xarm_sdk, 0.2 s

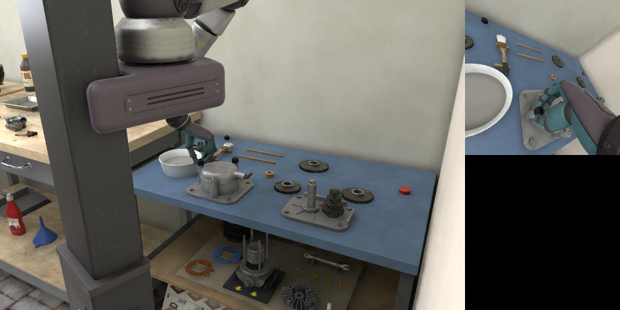R 351 296 89, 0 1 -100, 96 -28 0, 13, tips 14 31 124, 24 59 125, 5 60 124, -10 40 59, -21 40 53. Base. Camera -314 -638 572, 60 70 -38, 76 -65 -1
arm.set_servo_cartesian([351.3, 296.0, 89.1, -180.0, -0.3, 73.5])
arm.set_gripper_position(113)
arm.move_thumb(13.5, 31.4, 124.2)
arm.move_index(24.1, 58.6, 124.8)
arm.move_middle(5.4, 59.9, 124.4)
arm.move_ring(-9.6, 40.4, 58.6)
arm.move_little(-21.1, 39.7, 53.3)
base.move(0.0, 0.0, 0.0)

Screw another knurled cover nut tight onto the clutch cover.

arm.set_servo_cartesian([351.9, 296.2, 89.3, -180.0, -0.3, 39.5])
arm.set_gripper_position(0)
arm.move_thumb(18.5, 56.4, 114.2)
arm.move_index(22.1, 48.6, 120.8)
arm.move_middle(5.5, 51.9, 120.4)
arm.move_ring(-9.7, 41.4, 56.5)
arm.move_little(-21.1, 40.6, 52.1)
base.move(0.1, 0.0, 0.0)
